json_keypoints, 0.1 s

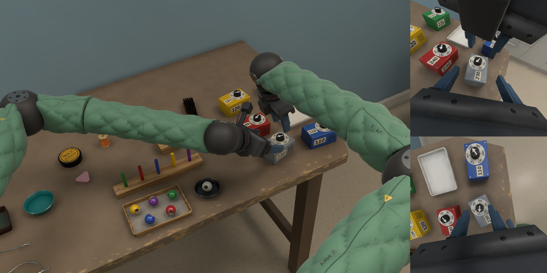R 946 -151 114, 20 -17 -97, -65 -76 0, 42. L 886 -127 89, 73 -35 -59, -43 -90 0, 84. Camera 32 -367 927, 66 33 -68, 39 -92 -7
{"right": {"points": [922.0, -131.2, 229.8, 965.9, -127.5, 113.9, 925.4, -175.0, 113.9]}, "left": {"points": [798.7, -84.7, 160.0, 863.4, -173.9, 89.6, 908.5, -80.2, 89.2]}}

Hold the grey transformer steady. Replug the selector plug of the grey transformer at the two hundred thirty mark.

{"right": {"points": [922.2, -131.6, 226.2, 966.0, -128.0, 110.3, 925.6, -175.4, 110.3]}, "left": {"points": [802.5, -86.6, 149.5, 867.2, -175.8, 79.1, 912.3, -82.1, 78.7]}}
